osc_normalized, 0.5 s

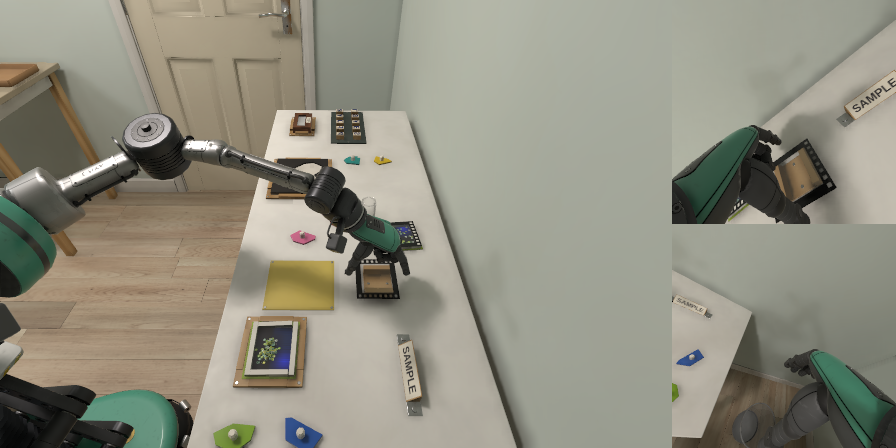R 572 -98 1044, 0 -1 -100, 99 -11 0, 96, tips 15 -12 123, 21 106 124, 4 106 125, -13 107 122, -28 104 102. L 728 401 849, 1 0 -100, -98 -20 -1, 71, tips 15 12 123, 16 -106 124, 6 -43 74, -10 -40 66, -22 -39 60. Base. Camera 730 -74 1410, -14 72 -68, 98 20 1

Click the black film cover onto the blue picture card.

[0.000, 0.000, 0.000, 0.000, 0.000, 0.000, -1.00, 0.000, 0.000, 0.000, 0.000, 0.000, 0.000, 0.000, 0.000, 0.000, 0.000, 0.000, 0.000, 0.000, 0.000, 0.000, -0.006, 0.010, -0.104, 0.000, 0.000, 0.013, -0.48, 0.000, 0.000, 0.000, 0.000, 0.000, 0.000, 0.000, 0.000, 0.000, 0.000, 0.000, 0.000, 0.000, 0.000, 0.000, 0.000, 0.000, 0.000]
